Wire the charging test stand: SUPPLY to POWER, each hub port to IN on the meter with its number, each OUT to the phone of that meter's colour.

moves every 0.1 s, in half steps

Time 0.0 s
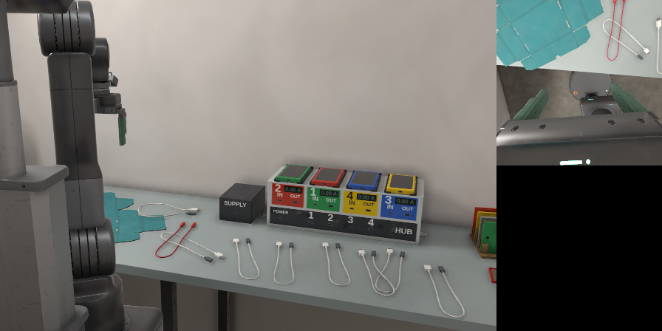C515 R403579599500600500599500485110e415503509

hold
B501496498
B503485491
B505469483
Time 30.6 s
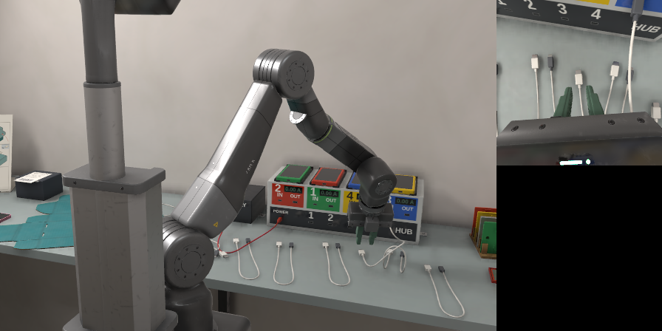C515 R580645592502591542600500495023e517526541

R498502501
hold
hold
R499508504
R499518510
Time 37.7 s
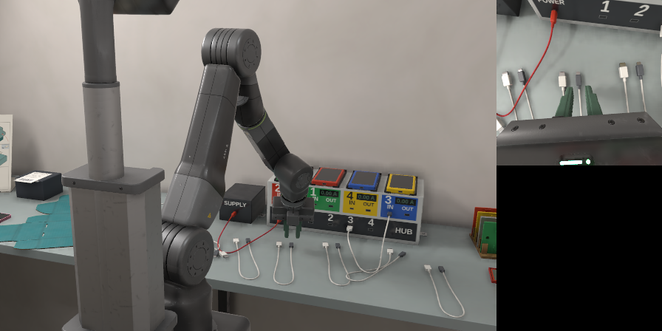C515 R532645604504590542600500491020e490515544

hold
hold
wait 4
R501510504
R501520511
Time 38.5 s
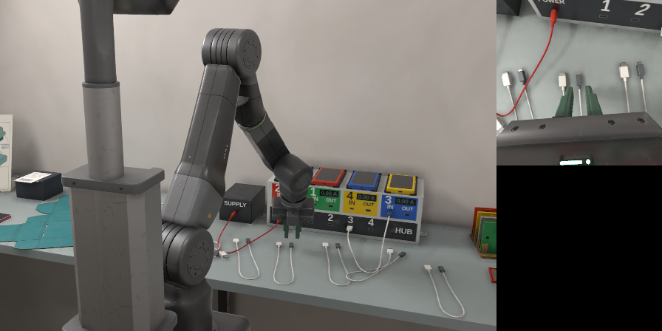C515 R532646604504591542600500491020e490516545

R499532516
R500536521
R501532519
R500522515
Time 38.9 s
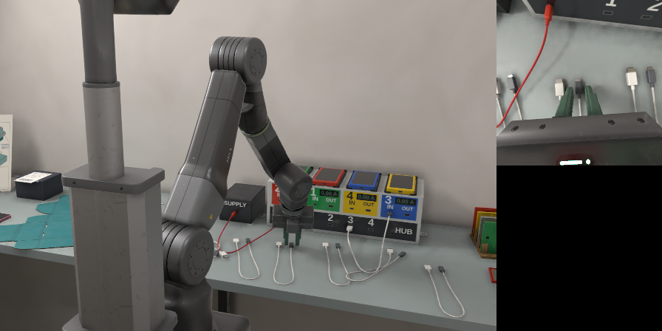C515 R532654609504591542600500491020e494520552

R498510506
R498502499
hold
hold
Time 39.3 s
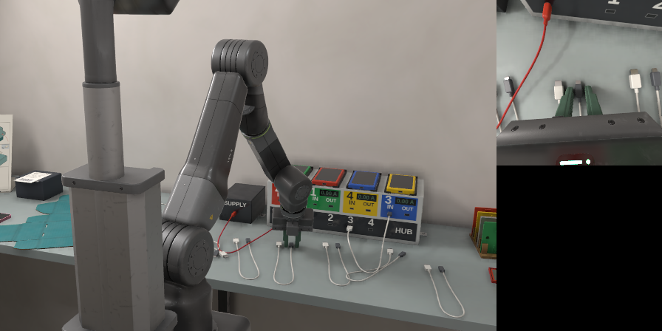C515 R532655610504591542600500491020e494521553

R498498499500500500480
hold
hold
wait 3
R499496498
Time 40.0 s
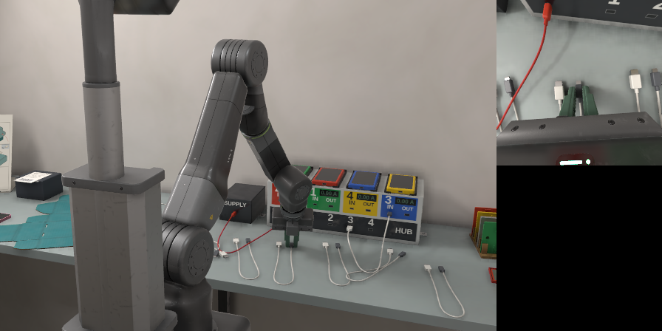C515 R532655610504591542600500491011e494521554

R499484496
R503470497
R516462501500502500500
R534460506500506500500
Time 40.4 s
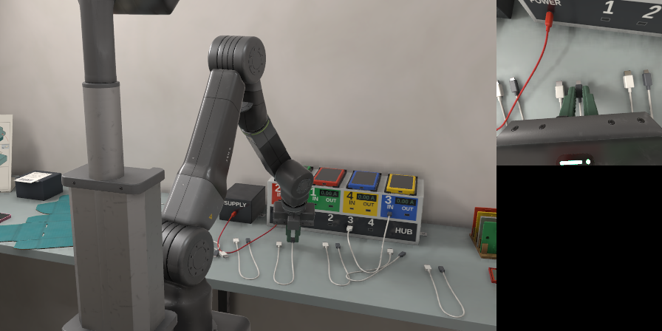C515 R534650610504591542600500490011e493519550

R559460513500510500500
R578460518501512498500
R591458522501514498500
R598456522500514500500
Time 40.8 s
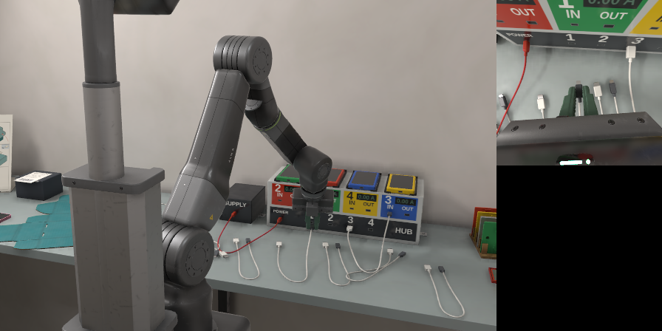C515 R550641614508591542598500482011e497519548

R598456522500514500500
R592458520501514498500
R576466518501512498500
R560476517501510498500
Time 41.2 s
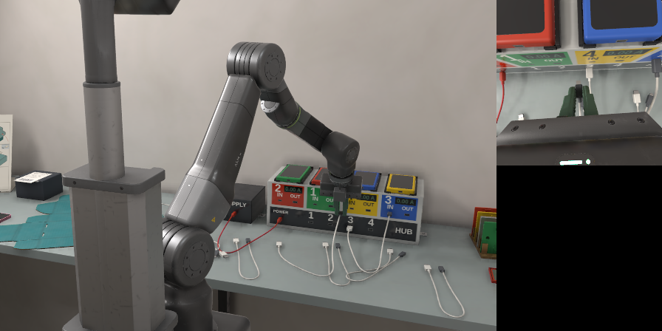C515 R570633618512591540596500472011e504523550

R537494517501506498500
R520510516500504500500
R507510510
hold
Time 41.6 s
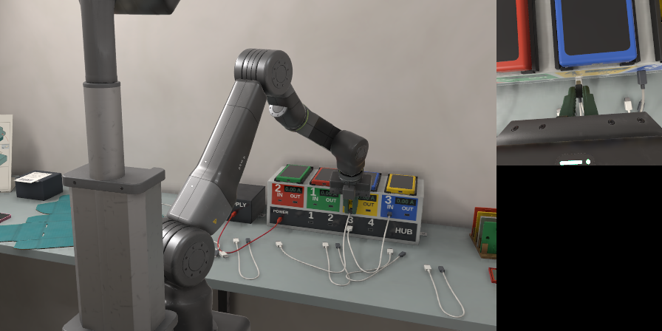C515 R576634622513591540595500469011e507526553

hold
hold
hold
hold
R501498504502500499500
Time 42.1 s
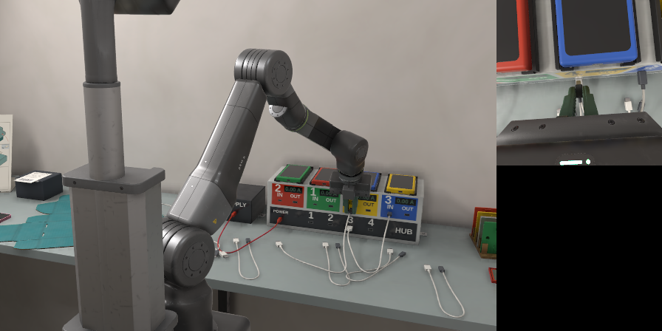C515 R576634622513591540595500469011e507526552

R503498511
R505498518502500499500
R506498523
R505498524
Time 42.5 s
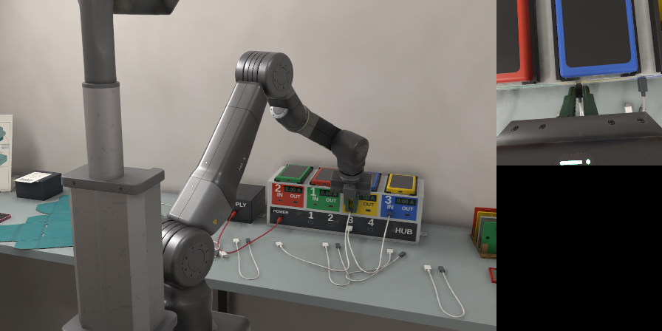C515 R577633625514590541595500469011e508528554

R508498529
R507498525
hold
R505500512
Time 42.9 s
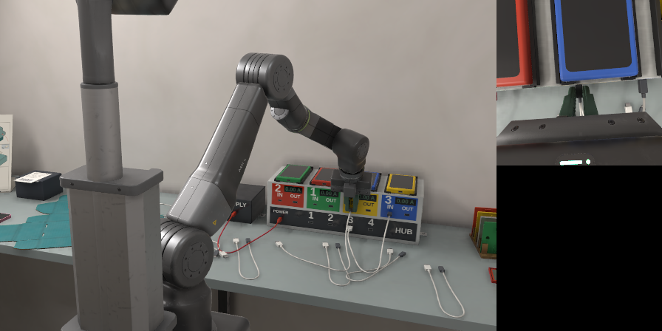C515 R577633625513591539595500469011e508529555

R500500500
R498498499
R498498499
hold
hold
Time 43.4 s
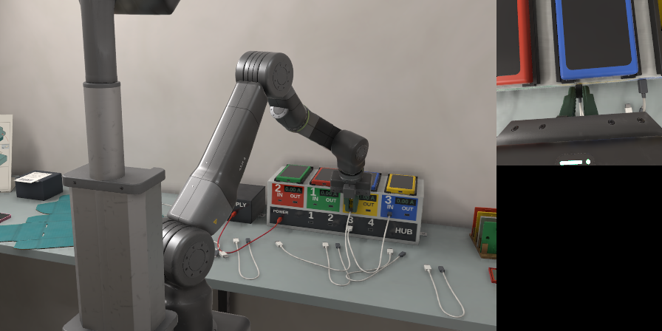C515 R577633625514590541595500469011e508528554

R499498502500500500512
hold
hold
hold
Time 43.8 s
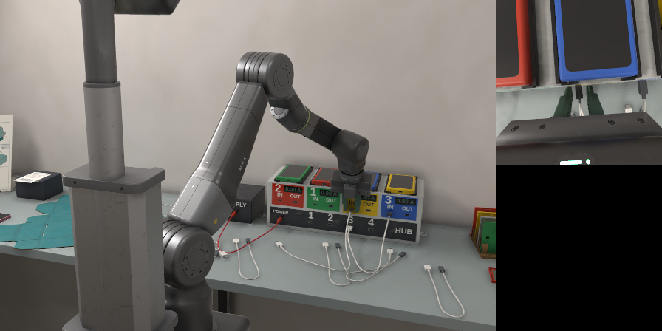C515 R577634626514590541595500469023e508528555

R495490494
R493480488
R487468480501496498500
R475458472500490500500
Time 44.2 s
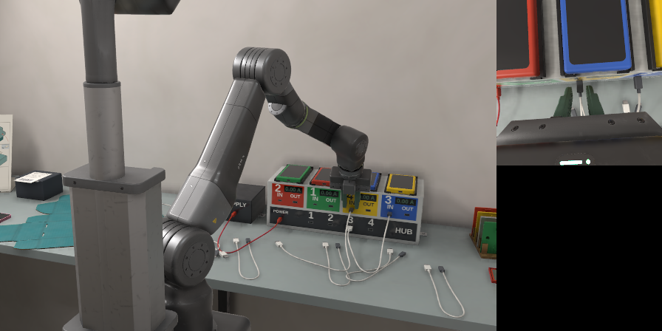C515 R575629623513590541596499471023e506525552

R459464469500486500500
R442490471500480500500
R427516473500476500500
R416530474500472500500
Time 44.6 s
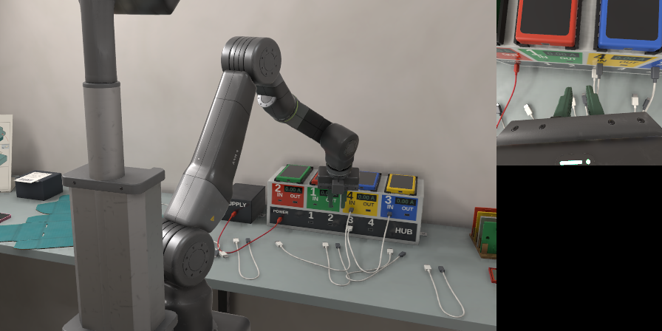C515 R564628617508590543599499483023e500519546

R410536474499470502500
R408540472499468502500
R408542472500468500500
R406542471500470500500
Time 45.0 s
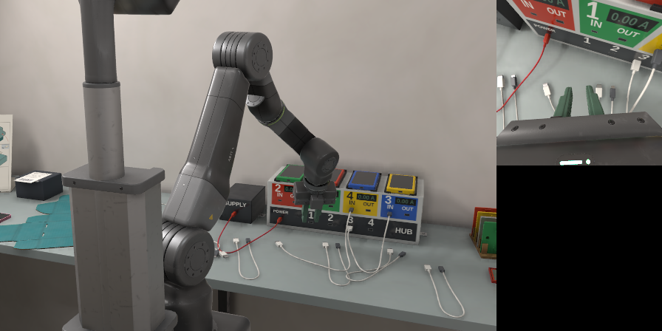C515 R542638611496590543600499510023e496517544

R412538473498472501500
R424532476498474499500
R439526480500478500500
R456518485499484502500
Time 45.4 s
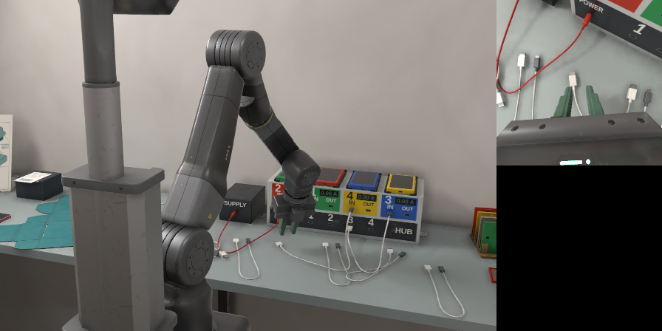C515 R527644606489590541596500527023e492516545

R475510493499492502500
hold
hold
hold
R497508503
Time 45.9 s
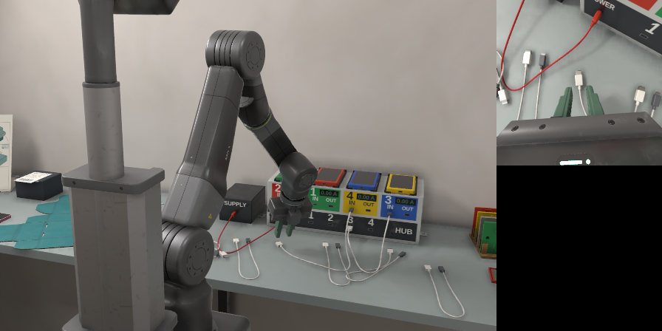C515 R525645606487590541596500529023e492516545

R495520509
R494532515
R493538519499498498500
R493532517
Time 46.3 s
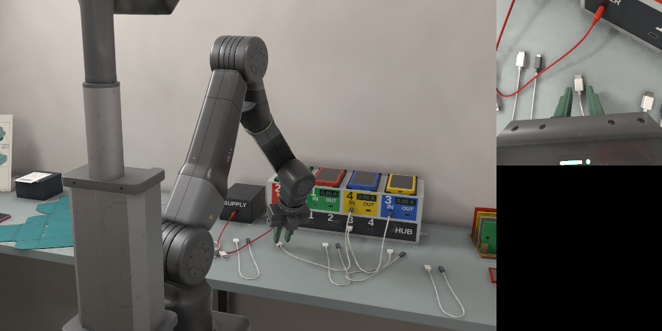C515 R524652609488591540595500530023e494520551

R494522513500500500500
R496510505
hold
hold
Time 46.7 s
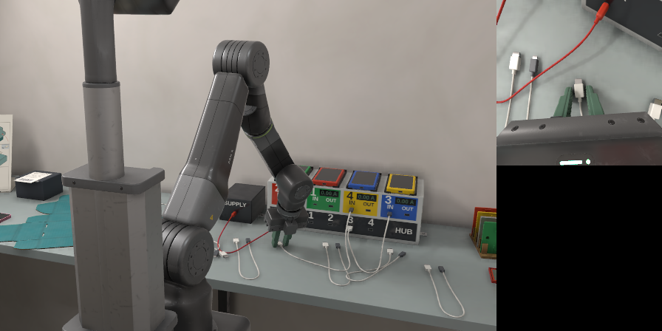C515 R524655611488591540595500530023e495522554

R498498499500500500477
hold
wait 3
R501498498
R501490498
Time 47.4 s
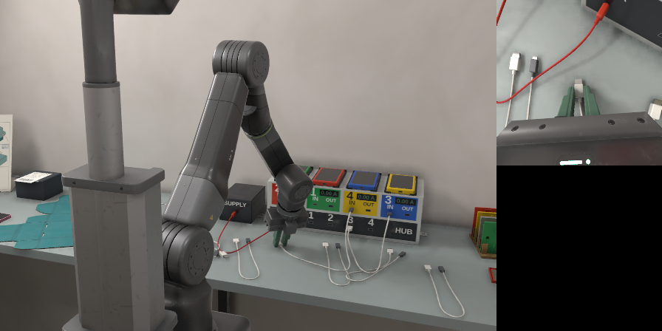C515 R524655611487591540595500530015e495522554

R499478496500502500500
R502458494500504500500
R506438493500506500500
R517422490500510500500
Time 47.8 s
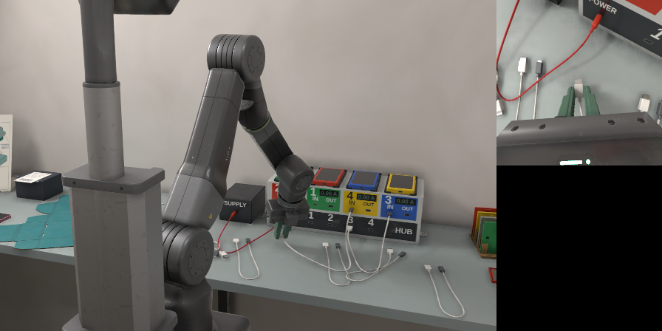C515 R524647610488591540596500527015e491517548

R534414489500516500500
R556418487500520500500
R575434486501524498500
R589454486501526498500
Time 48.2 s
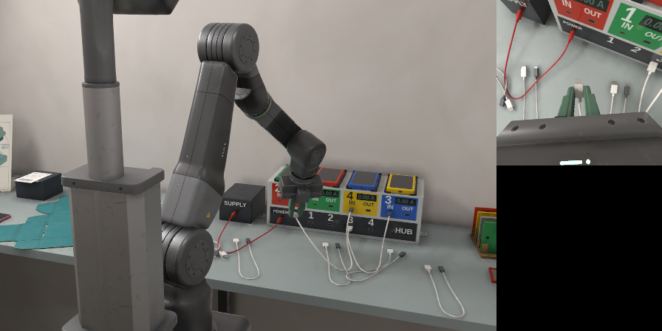C515 R536630608495591542599500513015e489512538

R598474486500526500500
R601490488500524500500
R605500489500524500500
R603508490501526498500
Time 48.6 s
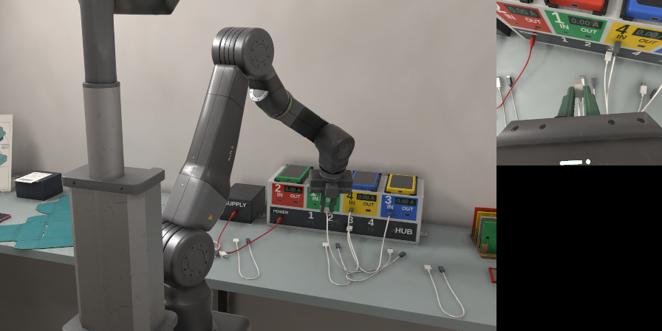C515 R558627605502591542600501494015e497515538

R597514495501524498500
R589522503501522498500
R580532513500520500500
R565542521500516500500
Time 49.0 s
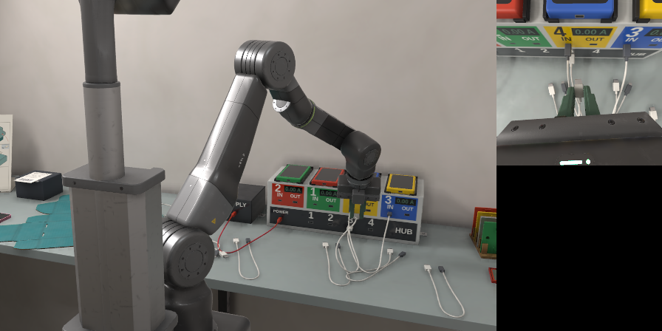C515 R579632606509591541597500477015e509522544

R550548529501512498500
R537548531501510498500
R525548534501508498500
R516542532
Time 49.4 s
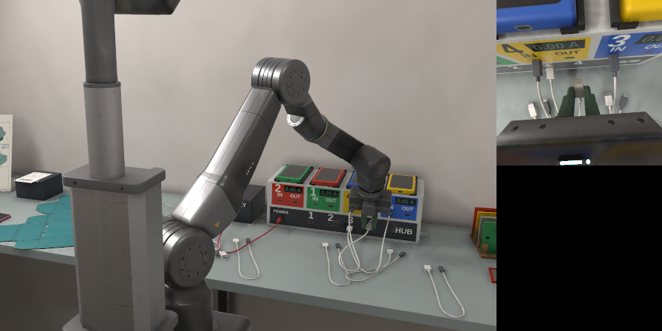C515 R588643612513591540595500470015e517532552

R508534523501502498500
R502520513
hold
hold
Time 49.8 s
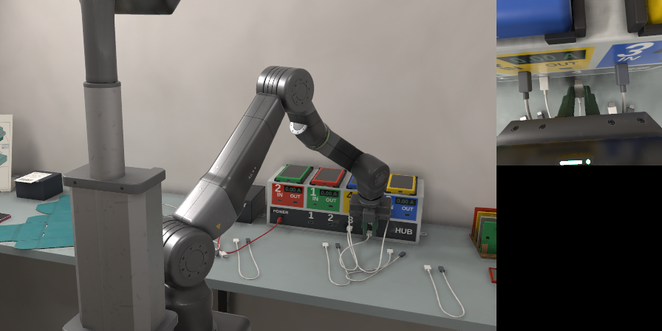C515 R589648616514591540595499469015e519536555

hold
hold
R500498506499502502500
R502498513497502503500
R503498520
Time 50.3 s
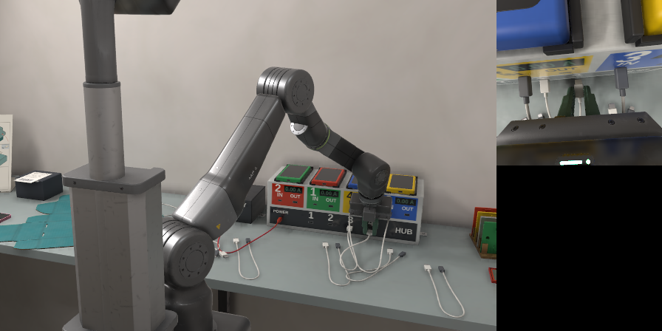C515 R590648618513591539595500468015e520537556

R504498522
R505498524
R508498529
R509498527
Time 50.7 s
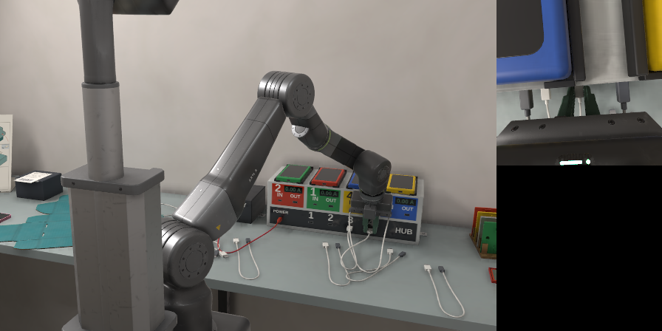C515 R591648620511592537595501468015e521539559

hold
R504498509
R498498499
R497498497
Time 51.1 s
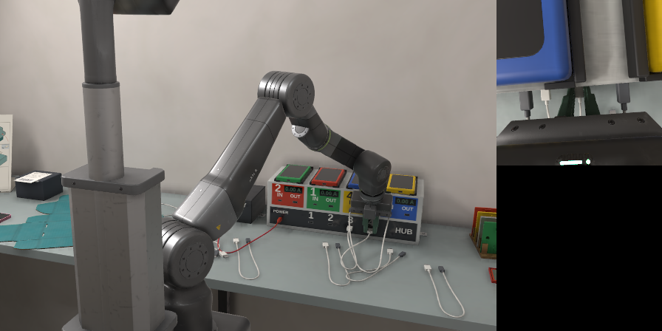C515 R591648620512592538595501468015e520539558

hold
hold
R498496499500500500510
R498496499500500500509
hold
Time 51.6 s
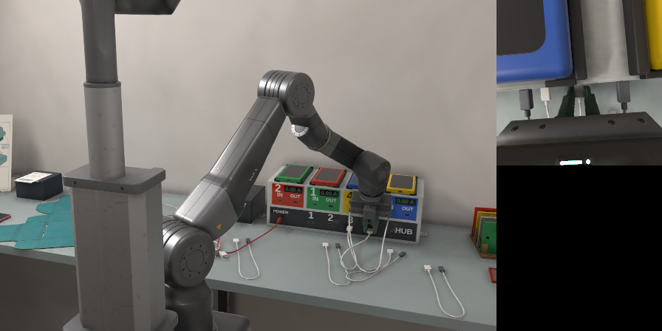C515 R591648620512592538595501468015e520538558

hold
hold
hold
R497498497
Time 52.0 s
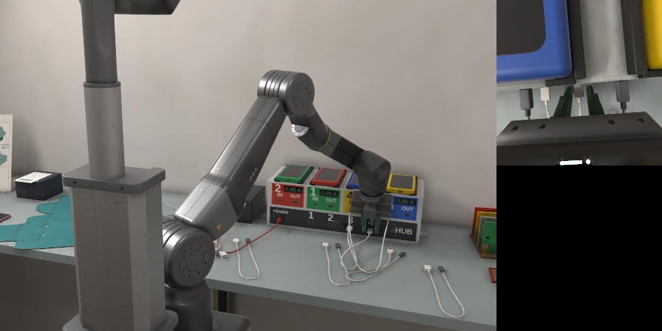C515 R591648620512592538595500468024e520538558

R495486494
R493472488500498500500
R488452478
R478436469500496500500
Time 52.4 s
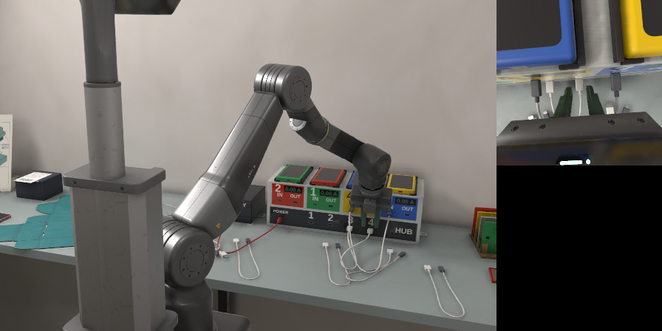C515 R589641617512592538595501469024e518534555

R462428460500492500500
R445430453501490498500
R429442450501488498500
R416458453502488501500
